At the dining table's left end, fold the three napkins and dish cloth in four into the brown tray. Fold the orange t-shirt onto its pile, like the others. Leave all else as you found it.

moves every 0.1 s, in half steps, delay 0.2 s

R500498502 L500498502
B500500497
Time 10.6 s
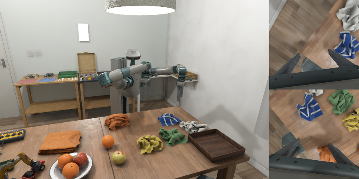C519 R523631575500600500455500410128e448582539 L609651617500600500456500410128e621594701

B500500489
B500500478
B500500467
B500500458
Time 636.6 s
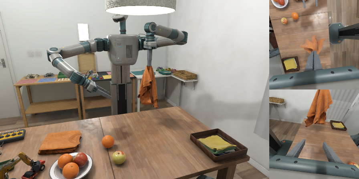C519 R455615536578557523529500404080e345544576 L528563556500600500468500595002e596513605

R502546504e504550496 L502546504e500550500
R502546504e504552496 L502546504e498552500
R502548502e504554496 L502548504e498554498
R502546502e504552496 L502546502e498552498
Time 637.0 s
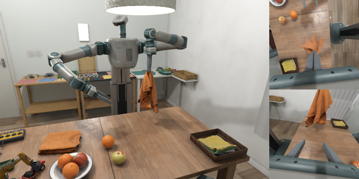C519 R455626537578557523529500404080e346553576 L528573557500600500468500595002e596522605

R502538502e502546496 L502538502e498546498
R502522502e502534496 L502522502e496532500
Re502520498
hold
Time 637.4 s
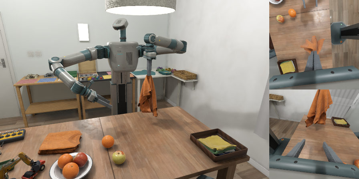C519 R455632536578557523529500404080e345561576 L528580556500600500468500595002e596529605

R500498504
L502502504
hold
hold
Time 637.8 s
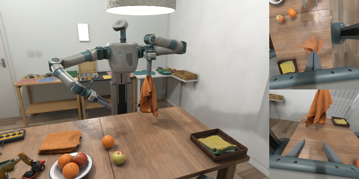C519 R455632536578557523529500404080e345562577 L528580556500600500468500595002e596529605

hold
hold
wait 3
R496498502500504504497 L474506495
R488498501497510510494 L451514486
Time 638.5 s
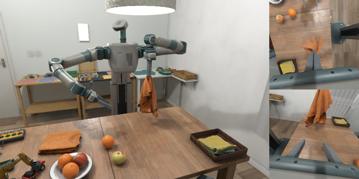C519 R455632536578557523529500404080e345562577 L528580556500600500468500595002e596529605

R482498498496514514500 L434520480
R482498498496514514500 L436522481
R486498498496514514500 L443522484
R490498501496514514495 L455524487
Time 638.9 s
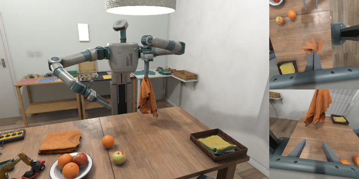C519 R452632536576563517522500402074e343559579 L518583553500600500468500595002e588531599

R494498501496514514500e496470500 L469524492
R496498504496514514500 L480524496
R498498504498514514500 L492524499
R500496504498516514500 L500524502498500502500
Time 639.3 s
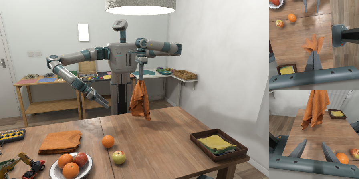C519 R451632536572568511515500401069e341554579 L512587551500600500468500595002e583534596

R502498504500516514500 L506524505
R505496507500516514497 L511526505
R507498507500516514500 L515526508
R509498507499516512500 L517528508
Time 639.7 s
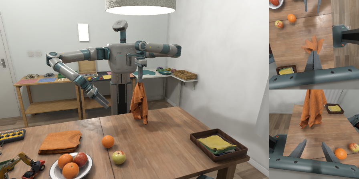C519 R450632536566575503504501400066e341549579 L512592551500600499468500595002e584537596

R511498509499516512500 L519526508
R511498509499518512500 L521526508e515512508
R511498509501520512500 L523528511
R513498510503524512496 L527528511
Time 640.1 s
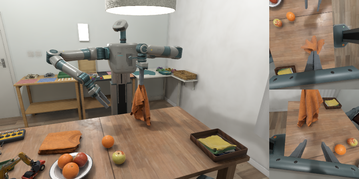C519 R452632537561579497495500400066e343544577 L514597552499600500468500595002e587540597

R517500510504526515500e527482477 L533528514
R519500512504526515500 L539528514
R523502513504526515500 L544528517
R523502515504526515500 L546528517
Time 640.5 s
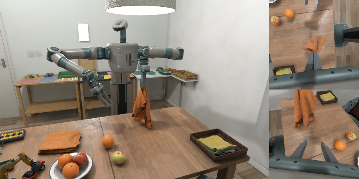C519 R454633538554584490481501402062e347540574 L519602553499600499468500595002e592543600

R525500513503526512500 L550528518
R524500515503526512497 L550530518
R524500515503528512500 L550530520
R524500515505528513500 L550530520
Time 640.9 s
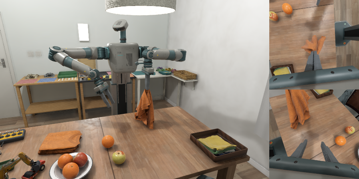C519 R458633540545588484466501406062e353539569 L527608556499600499468500595002e598546605

R527502513505526513500 L550532520
R528502515507524511497 L548534518
R528504517509524511500e560492467 L550534518
R528504515509524511500e564490467 L550534518e531516532
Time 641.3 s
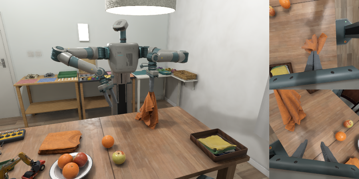C519 R462634542535592481451500413056e362538563 L536613559499600499468500595002e605550611

R528506515509522511500e564492469 L550536518
R530506516509522511497e568496469 L552536518
R530508518509522509500e565500473 L550536520
R532510518509524509500 L550536520
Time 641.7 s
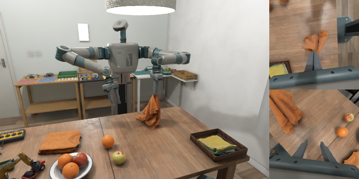C519 R467635544526595481439501421053e373537558 L545620561499600499468500595002e611553617

R532512518509524509500 L550538520
R532510518507524511497 L550536518500500498500
R532510520507524511500 L548536518
R530508518507522511500 L547534515
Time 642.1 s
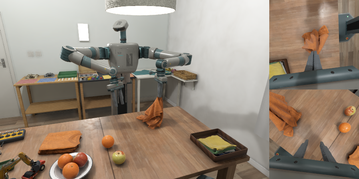C519 R473637547518597484428502431050e385537554 L554627564499600500468500595002e616557624

R530508518509520507500 L544536517
R530510518508518505500 L544534517
R530510518508518503500 L543534515
R532510518508516503497 L543532515
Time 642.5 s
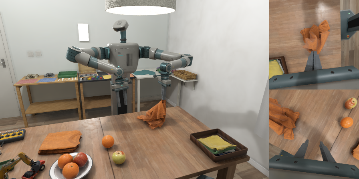C519 R479639549510599486419500441050e395538551 L562634567500600500468500595002e620560630

R532510518508516505500 L541532515
R532512518508516505500 L541532515
R532512518508516503500e549510493 L541534515e513508526
R530512518506516503500 L541534515
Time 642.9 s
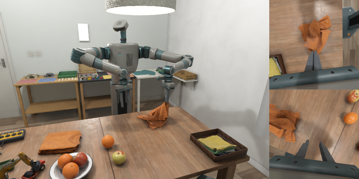C519 R485641553506599491413500451047e404541549 L571641569500600500468500595002e623562636

R530512518506516503500 L539530514
R530514518508516503497 L536530516
R532514518508516503500 L537532514
R532514518508516503500 L537532514
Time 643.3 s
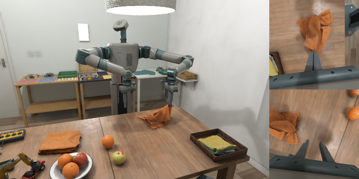C519 R491644555503600495408501460046e412543548 L578647571500600500468500595002e626564641

R532514518506516503500 L535530512
R528514517506514503500 L533528514
R519508512504510502500 L521518508
R507504507 L509508505
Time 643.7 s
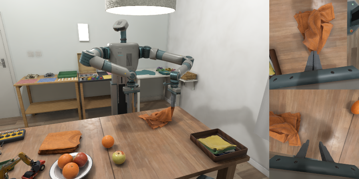C519 R497647558501600499405500469044e419546548 L585653573500600500468500595002e628566645

hold
hold
hold
hold
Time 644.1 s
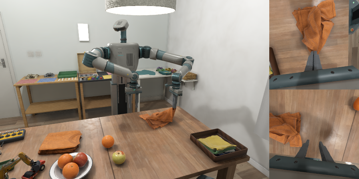C519 R498647559500600500404500471044e421547548 L586654574500600500468500595002e628566646

hold
L496496500
hold
R496498500
hold
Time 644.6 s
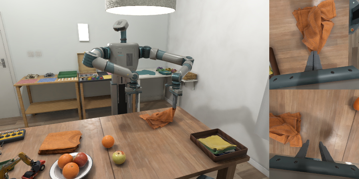C519 R498647559500600500404500471044e421547548 L586654574500600500468500595002e628566646

hold
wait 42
R511510505500500500497 L504498502
R525520507 L511498505
R537528508 L517500508
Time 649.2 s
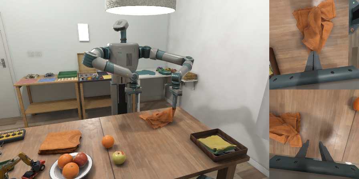C519 R498647559500600500404500471044e421547548 L586654574500600500468500595002e628566646

R539530508e548522505 L521500508
R539530508 L519500508
R537530508500500498497 L519500508
R537530508 L517500510
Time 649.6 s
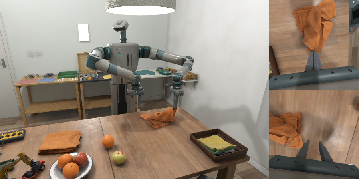C519 R505652560499600500404499471041e429551549 L590654575500600500468500595002e629566648

R540530506 L519500508
R539530508 L519500508
R539530508 L519500508
R539530508 L519500508
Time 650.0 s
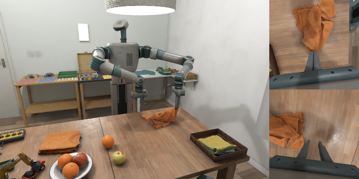C519 R513659561500600500404500471038e436556550 L594655576500600500468500595002e630565650

R537528508500500500497 L517498508
R524518505 L511498507
hold
hold
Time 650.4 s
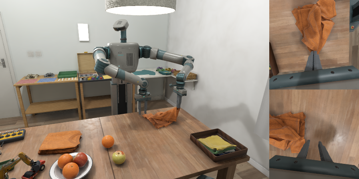C519 R519664562500600500404500471035e443561552 L597655577500600500468500595002e631565652

R498498502
hold
hold
hold
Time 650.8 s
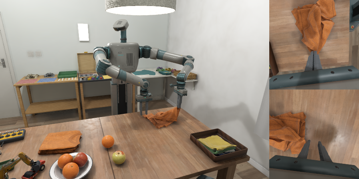C519 R520664562500600500404500471035e443561553 L597655577500600500468500595002e631565653

R514514498500500498500
R529532495500500496500e527526511
R539544494501500494500
R539542494501500494497
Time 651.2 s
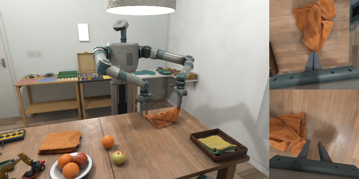C519 R522667562501600501404501471035e445563553 L597655577500600500468500595002e631565653

R535536496501500494500
R530530499501500494500 L498498502502500500500
R524526505
R519522506498500496500
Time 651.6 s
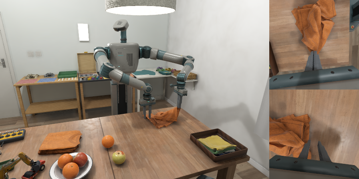C519 R529674561504600502404504471032e450569556 L597655577500600500468500595002e631566653

R517518508
R515514506
R519506508 L498496502
R525502509
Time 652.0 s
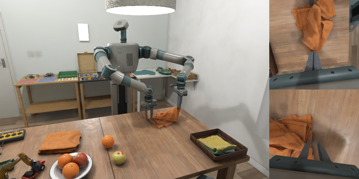C519 R533678561505600501404505471032e452572558 L597655577500600500468499595002e631566652

R525502511
R521502508
R511502505
R506504505
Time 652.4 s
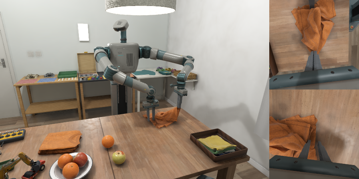C519 R537679563505600501404505471032e456574560 L597655577500600500468500595002e631566652

R500508502
R498510502
R498514500e509508507
R498514500
